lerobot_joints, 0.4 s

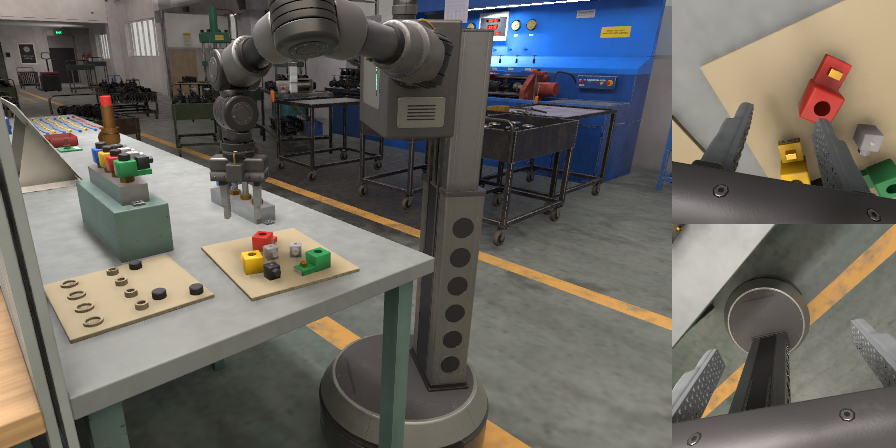R joints 127 34 -85 142 -79 38 -156, 335 -194 1163, 0 0 -100, 0 -100 0, 110. L joints 106 47 -119 114 -69 3 55, 470 333 941, 0 -1 -100, -98 18 0, 52. Torso joints 760. Base. Camera 394 1306 1253, -12 -94 -33, -99 13 0
{"right_j1.pos": 127.2, "right_j2.pos": 33.6, "right_j3.pos": -85.4, "right_j4.pos": 142.1, "right_j5.pos": -78.5, "right_j6.pos": 38.4, "right_j7.pos": -156.2, "right_grip.pos": 100, "left_j1.pos": 105.7, "left_j2.pos": 46.6, "left_j3.pos": -119.4, "left_j4.pos": 114.3, "left_j5.pos": -69.1, "left_j6.pos": 2.7, "left_j7.pos": 55.0, "left_grip.pos": 48, "t1.pos": 760.1, "forward.pos": 0.0, "left.pos": 0.0, "turn_left.pos": 0.0}

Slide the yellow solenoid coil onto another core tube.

{"right_j1.pos": 127.2, "right_j2.pos": 33.6, "right_j3.pos": -85.5, "right_j4.pos": 142.1, "right_j5.pos": -78.6, "right_j6.pos": 38.3, "right_j7.pos": -156.2, "right_grip.pos": 100, "left_j1.pos": 105.7, "left_j2.pos": 59.4, "left_j3.pos": -120.8, "left_j4.pos": 110.4, "left_j5.pos": -71.3, "left_j6.pos": 1.7, "left_j7.pos": 55.4, "left_grip.pos": 48, "t1.pos": 760.1, "forward.pos": -0.2, "left.pos": 0.0, "turn_left.pos": 0.0}
